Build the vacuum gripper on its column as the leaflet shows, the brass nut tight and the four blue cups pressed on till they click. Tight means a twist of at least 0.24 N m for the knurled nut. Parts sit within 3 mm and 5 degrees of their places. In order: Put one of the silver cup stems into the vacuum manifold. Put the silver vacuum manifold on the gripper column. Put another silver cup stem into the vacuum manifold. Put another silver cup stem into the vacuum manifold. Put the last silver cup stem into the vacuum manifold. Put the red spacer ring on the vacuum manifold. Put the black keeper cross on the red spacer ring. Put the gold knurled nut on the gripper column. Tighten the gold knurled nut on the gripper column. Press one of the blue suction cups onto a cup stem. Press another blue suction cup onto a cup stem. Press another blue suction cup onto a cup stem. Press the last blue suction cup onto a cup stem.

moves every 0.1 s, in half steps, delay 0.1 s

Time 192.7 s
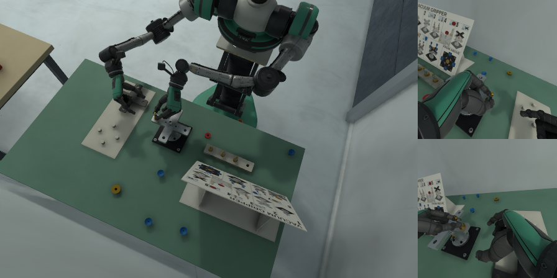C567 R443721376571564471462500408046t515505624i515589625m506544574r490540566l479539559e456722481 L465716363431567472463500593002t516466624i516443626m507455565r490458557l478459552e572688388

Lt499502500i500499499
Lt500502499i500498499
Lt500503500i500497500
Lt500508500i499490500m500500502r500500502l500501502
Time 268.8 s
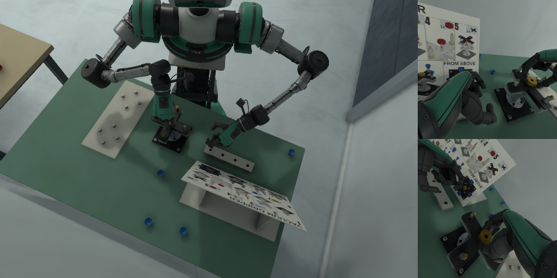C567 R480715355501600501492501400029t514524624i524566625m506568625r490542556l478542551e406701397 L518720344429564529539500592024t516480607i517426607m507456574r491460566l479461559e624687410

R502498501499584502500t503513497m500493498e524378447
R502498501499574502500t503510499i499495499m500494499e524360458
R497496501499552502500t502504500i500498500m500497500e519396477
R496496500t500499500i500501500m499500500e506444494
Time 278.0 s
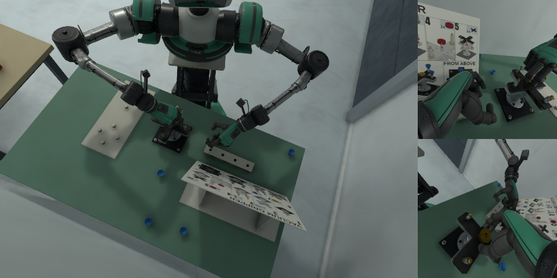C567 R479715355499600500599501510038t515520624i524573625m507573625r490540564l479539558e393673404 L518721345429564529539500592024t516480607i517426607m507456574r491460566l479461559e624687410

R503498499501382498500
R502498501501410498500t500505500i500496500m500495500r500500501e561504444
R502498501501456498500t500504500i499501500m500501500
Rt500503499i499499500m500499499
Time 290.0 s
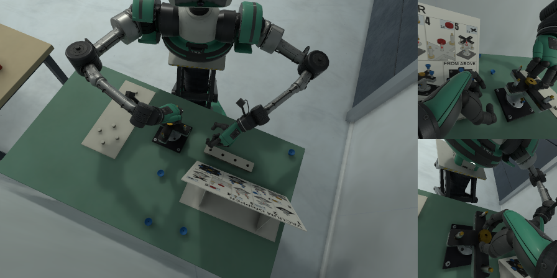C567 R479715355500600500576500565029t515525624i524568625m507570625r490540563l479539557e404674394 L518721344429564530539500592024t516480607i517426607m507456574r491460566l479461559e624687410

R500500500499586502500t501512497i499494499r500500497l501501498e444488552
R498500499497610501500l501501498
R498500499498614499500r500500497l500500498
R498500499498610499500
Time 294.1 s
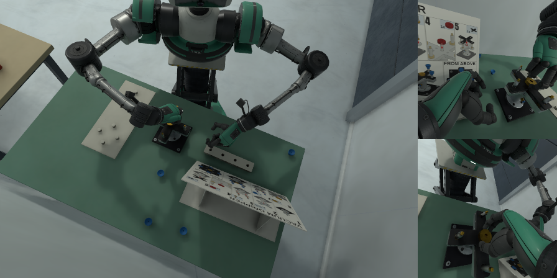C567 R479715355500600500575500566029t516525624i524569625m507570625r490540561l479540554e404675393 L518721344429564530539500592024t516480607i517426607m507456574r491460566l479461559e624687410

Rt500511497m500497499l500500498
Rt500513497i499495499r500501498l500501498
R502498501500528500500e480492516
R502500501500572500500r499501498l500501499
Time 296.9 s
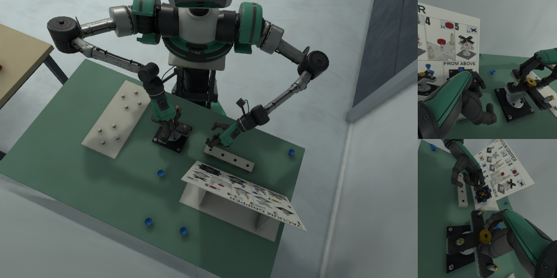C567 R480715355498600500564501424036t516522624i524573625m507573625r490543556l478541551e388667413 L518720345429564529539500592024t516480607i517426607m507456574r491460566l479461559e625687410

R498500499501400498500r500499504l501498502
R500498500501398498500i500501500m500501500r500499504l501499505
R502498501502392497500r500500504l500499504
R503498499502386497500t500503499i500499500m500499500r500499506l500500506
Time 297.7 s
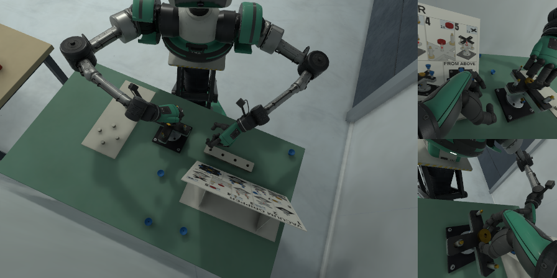C567 R479715355500600500580500560032t515523624i524571625m507570625r490540566l479539559e404674394 L518721344429564529539500592024t516480607i517426607m507456574r491460566l479461559e624687410

Rt501506498i500498499m500499499r500500499l500500499
Rt501511497i499496499m500496499r500500497l501500497
Rt501512497i499495499m500495499
Rt502512498i499494499m500495499r500500497l501501497
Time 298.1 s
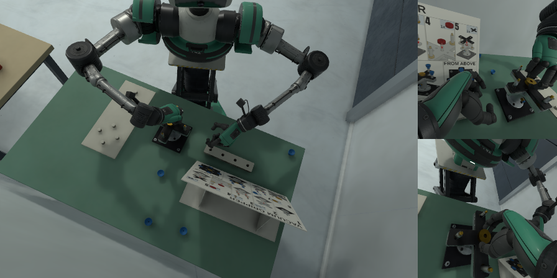C567 R479715355500600500575500566030t515525624i523570625m506569625r490540564l479539558e405675393 L518721344429564530539500592024t516480607i517426607m507456574r491460566l479461559e624687410

R501498503500516500500i500493499r500500497l501500498
R499500502499560502500r500500497l500500498e458494537
R499500502499598502500i499494499r500500497l500500498
R499500502498614499500r500500497l500500498
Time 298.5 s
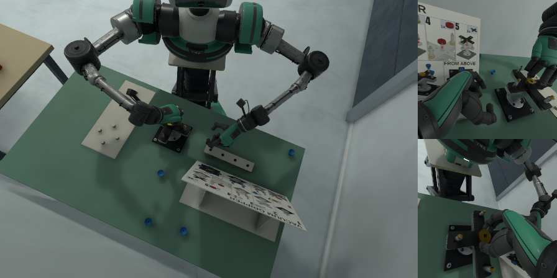C567 R479715355499600500590501543029t515525624i524569625m507568625r490540561l479540555e398674399 L518721344429564530539500592024t516480607i517426607m507456574r491460566l479461559e624687410

R499500502498614499500e441482572
R500500500498608499500r500501498l500501498
R500500500498604499500
R500500500498600499500
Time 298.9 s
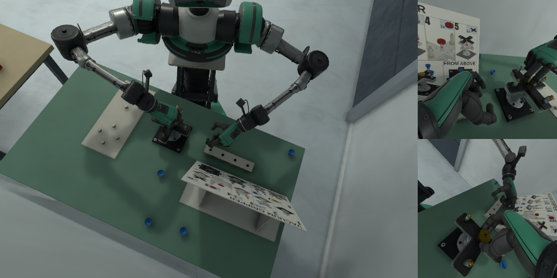C567 R479715355499600500594501467029t515525624i524569625m506568625r491541558l479540552e388670411 L518721345429564530539500592024t516480607i517426607m507456574r491460566l479461559e624687410

R500500500498598499500t503512497r499501499l500501499e498474511
R500500500498598499500
R501500498497602501500
R503500499499608502500r500501499
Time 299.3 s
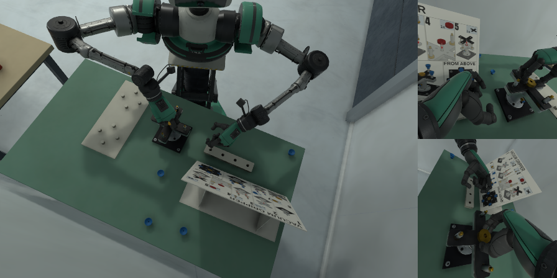C567 R479715355500600501550500414029t515525624i524569625m506568625r490542557l478541551e390665411 L518720345429564529539500592024t516480607i517426607m507456574r491460566l479461559e624687410

R501500498499612502500
R501500498499616502500
R501500498499616502500e593478419
R503500499499596502500t501507498i500497499m500498499e584470437
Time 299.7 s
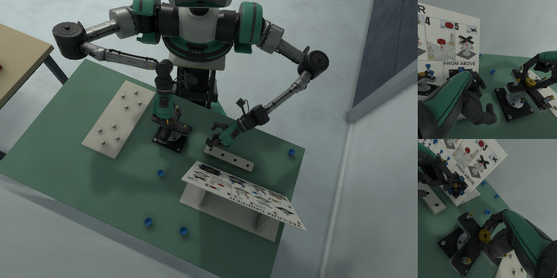C567 R479716355501600500473501404029t515525624i523569625m506568625r490542556l478541551e404661396 L518720345429564529539500592024t516480607i517426607m507456574r491460566l479461559e624687410

R501498498499556502500t500501500i500499500m500499500
R501498498501502503500t501499500i500501500m500501500
R499500497501442503500t502499500i500502500m500502500
R498500499502400501500t502499500i500503500m500502500e420514563
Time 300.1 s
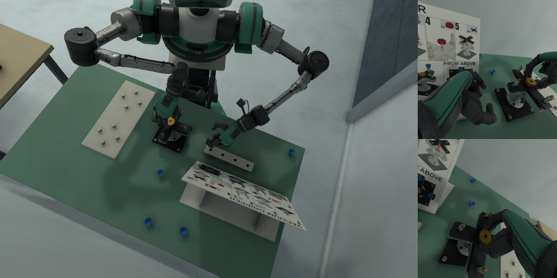C567 R480716355500600500450500414032t514523624i524570625m506569625r490542556l478541551e406659394 L518721344429564530539500592024t516480607i517426607m507456574r491460566l479461559e624687410

R497500501502384501500t501498500i500503500m500503500
R497498501500384500500m500502500
R499500502498388499500t499499500e438534570
R499500502498392499500m500501500r500498503l501498502
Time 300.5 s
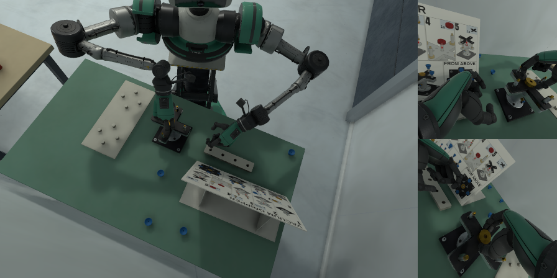C567 R479716355499600501527501404037t516521624i524573625m506572625r490542556l478541551e391665409 L518720345429564529539500592024t516480607i517426607m507456574r491460566l479461559e625687410

R500498500501396498500r500498506l500498505
R499498497501400498500r500500505l500498505
R501498498501400498500r500500503
R500500500501400498500r500500502
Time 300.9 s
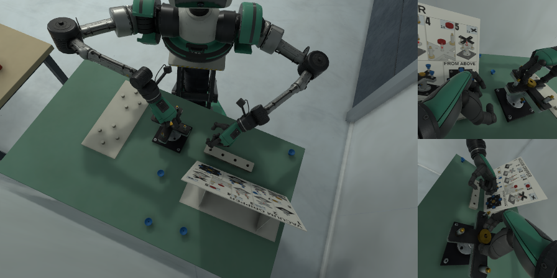C567 R479716355499600500584501446038t515520624i524573625m506573625r490541561l478539556e388669412 L518720345429564529539500592024t516480607i517426607m507456574r491460566l479461559e625687410

R500498500501394498500r500500502l501500502
R500500500501388498500r500500502
R502498501503384499500t500505500i500495500m500496500r500500503l500500503
R502500501503382499500l500500502
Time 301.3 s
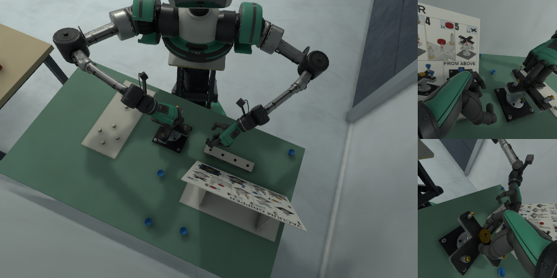C567 R479716355499600499598501519038t515520624i524573625m506573625r490541564l479539558e396674401 L518720344429564529539500592024t516480607i517426607m507456574r491460566l479461559e625687410

R502498501503406499500t500505500i500495500m500496500
R502498501503452499500t500501500i500501500m500501500
Rt500504499i500498499m500499499
Rt500510498i499496499m500496499r500500497l501500498
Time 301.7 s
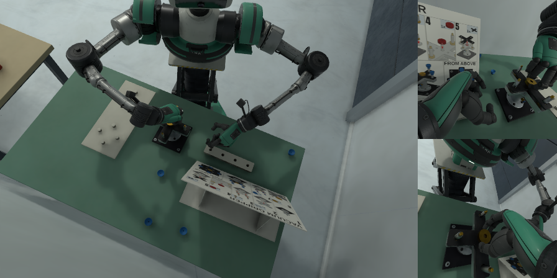C567 R480715355500600500575500566032t516523625i524570626m506570625r490541566l479539560e404676393 L518721344429564530539500592024t516480607i517426607m507456574r491460566l479461559e625687410

Rt500513497i499493499m500494499
Rr500500497l501500497
Rt501517496i499492498m500492498r500500497l501500497
R500500500t502527491i499487496m499487495
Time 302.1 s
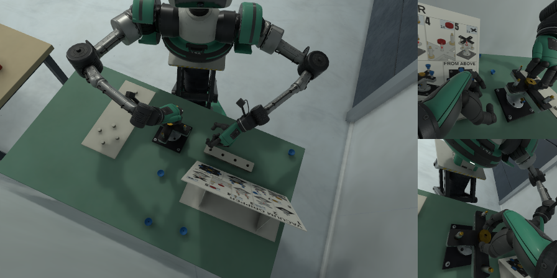C567 R479715355500600500575500566029t515524624i524568625m506569625r490541563l479539557e404676393 L518721344429564529539500592024t516480607i517426607m507456574r491460566l479461559e625687410

Ri499488497m499488496r500500497l500500498
Rt502527491i498487496m499487495r500500497l500500498
R502500501500506500500l500500498e494492506
R502500501499544502500t502527491r500501497l500501498e469490528
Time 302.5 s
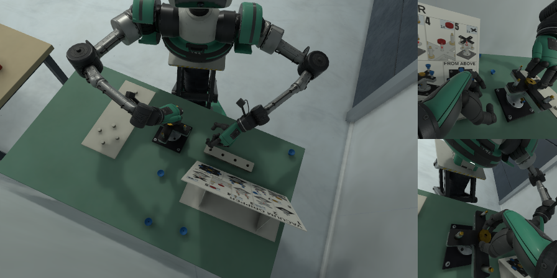C567 R479716355500600501576500564027t515525624i524567625m505568625r490540559l479539554e404676393 L518721344429564530539500592024t516480607i517426607m507456574r491460566l479461559e625687410

R500500500499588502500t503529490i498486496m500487495
R500500500498612499500t503532489i498485496m500486495l500501499
R500500500498614499500t503534487i498484495m500485494r499501499l500501499e438484572
R500500500498610499500t504537484i497482494m500483493
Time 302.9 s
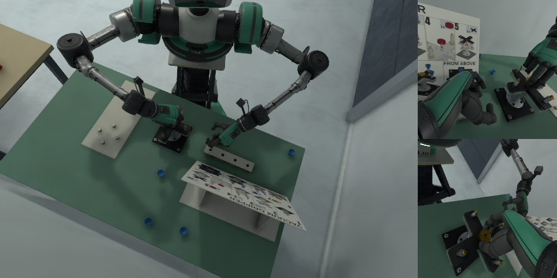C567 R479716355499600500600501500027t515526624i524567625m505568625r490541557l479540552e392674406 L518720345429564529539500592024t516480607i517426607m507456574r491460566l479461559e624687410

R501500498500604500500r499501499l500501499
R501500498500602500500r500501499l500501499
R499500497498602499500t504536485
R499500497498590499500e503480499
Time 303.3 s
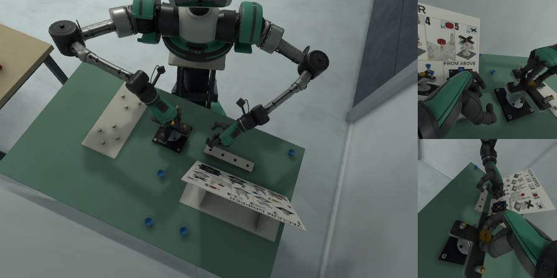C567 R479716355499600500574501433027t515526624i524567625m505568625r490543556l478542551e388670413 L518720345429564529539500592024t516480607i517426607m507456574r491460566l479461559e624687410

R499500497498568499500
R499500497500552500500
R499500497500544500500
R499500497500542500500e518484478
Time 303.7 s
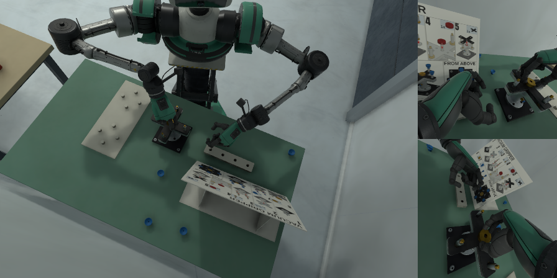C567 R480716356500600500541500409027t515526624i524567625m505568625r490543556l478542551e390667410 L518720345429564529539500592024t516480607i517426607m507456574r491460566l479461559e624687410

R499500497500542500500
R499500497499542502500
R499500497501542503500
R499500497502542501500
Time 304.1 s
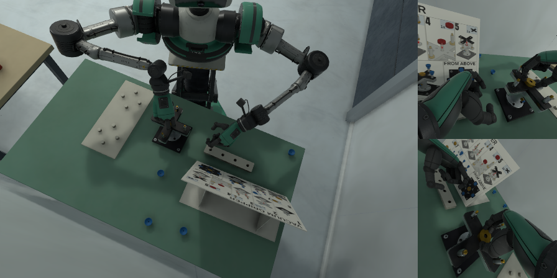C567 R480716356500600500512500401027t515526624i523567625m505568625r490543556l478542551e394664405 L518720345429564529539500592024t516480607i517426607m507456574r491460566l479461559e625687410

R499500497500542500500
R499500497500542500500
R499500497500544500500e534486469
R498500496502544501500
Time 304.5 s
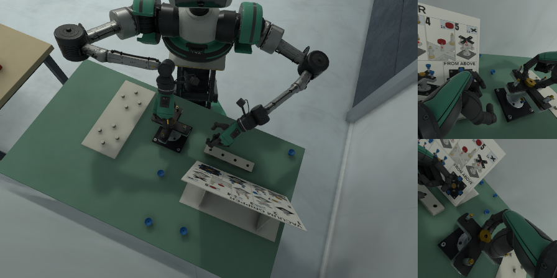C567 R480716355501600500482500402027t514526624i523567625m505568625r490543556l478542551e400662399 L518720345429564529539500592024t516480607i517426607m507456574r491460566l479461559e625687410

R497500498502542501500
R498498499502542501500
R498500499502542501500
R498500499501536503500t507537485i498482494
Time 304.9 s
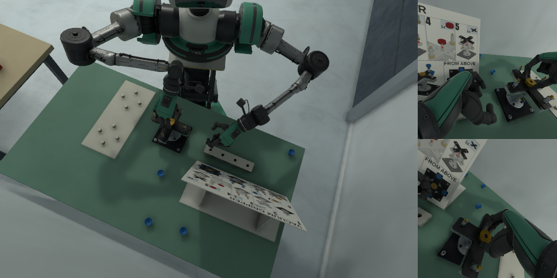C567 R480716355501600500454500411026t512526624i524567625m505568625r490543556l478542551e407661393 L518720344429564529539500592024t516480607i517426607m507456574r491460566l479461559e625687410

hold
R496498500502508501500
Rt510537484
hold
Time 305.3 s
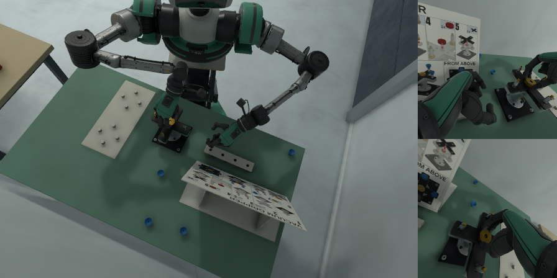C567 R480716355500600500447500415026t512526624i525566625m506568625r490543556l478542551e409661392 L518720344429564529539500592024t516480607i517426607m507456574r491460566l479461559e625687410

R500500500500500500500
hold
hold
hold
R500500500500500500500
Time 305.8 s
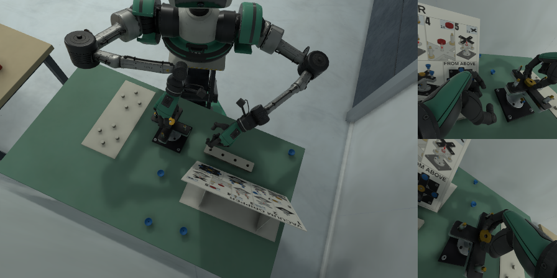C567 R480716355500600499447500415026t513526624i525566625m506568625r490543556l478542551e409661392 L518720345429564529539500592024t516480607i517426607m507456574r491460566l479461559e625687410

Rt510537484i496482494
hold
hold
Rt508529490i497486496m500487495
R498500499t503510498i499495499m500495499
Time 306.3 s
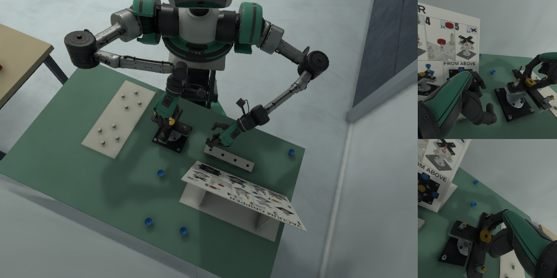C567 R480716355500600499447499415027t513526624i524567625m505568625r490543556l478542551e409661392 L518720345429564529539500592024t516480607i517426607m507456574r491460566l479461559e625687410

R497500498502502501500t500499500i501500500m500501500
Rt500499500i500501500m500501500
Rt500499500i500502500m500502500
Ri500503500m500503500
